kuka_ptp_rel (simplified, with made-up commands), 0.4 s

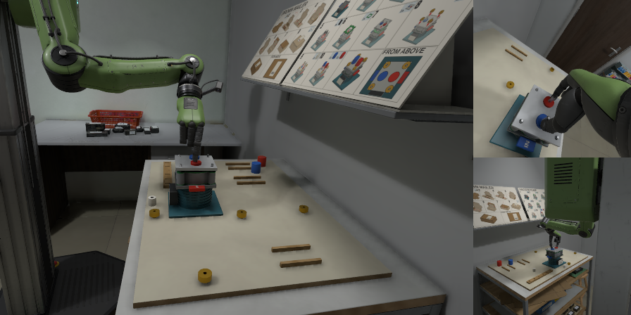R joints 5 37 92 -104 97, 400 -491 978, 0 0 -100, -23 -97 0, 31, tips 15 16 124, 15 78 125, 6 45 63, -10 43 56. Torso joints 888. Base. Camera 208 -1179 1193, 39 87 -30, 92 -39 7

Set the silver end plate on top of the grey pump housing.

PTP_REL {A1 -0.06, A2 -0.21, A3 -0.29, A4 0.37, A5 0.08}
GRIP(15.7)
SET_torso({t1 -2.6})
